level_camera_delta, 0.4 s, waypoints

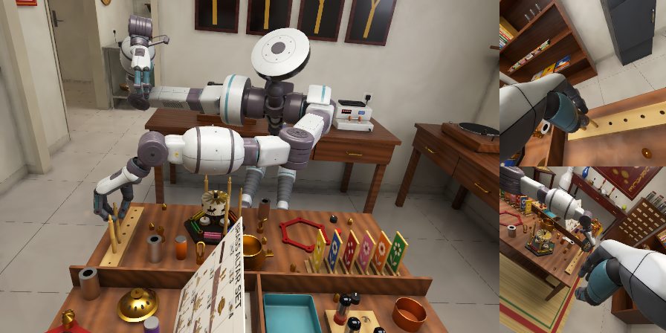R -382 321 1232, 0 100 0, 13 0 -99, 24, tips 21 35 153, 30 80 155, 6 81 154. L -358 592 802, 0 100 0, 96 0 29, 1, tips 22 -48 153, 30 -71 153, 6 -68 151. Base. Camera 1475, 4 44 90, 100 -8 0

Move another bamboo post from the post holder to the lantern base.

R501500500t501499500i500500500m500500500 L543437510500500500499t499492498i499504498m501502498 B500500500
